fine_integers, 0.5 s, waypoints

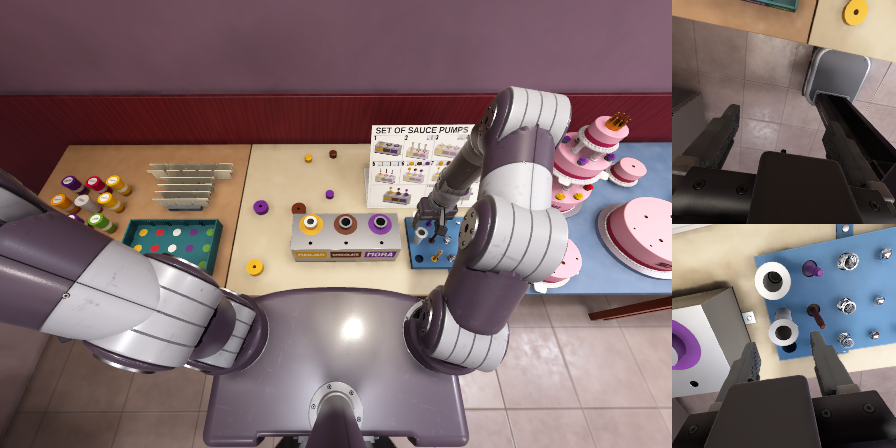R 398 -281 139, 0 0 -100, 1 -100 0, 57. L 140 414 318, 0 0 -100, 1 -100 0, 94. Base. Head 0 62. Camera 6 0 882, 47 0 -88, 0 -100 0
39807,-28132,13879,-31407,-159,-7,5736,14013,41450,31764,31376,130,10,9400,0,0,0,-1,10812

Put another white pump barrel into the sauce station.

39753,-27999,9450,-31441,-148,-11,5736,14022,41463,31758,31376,131,11,9400,1,3,0,5,10812
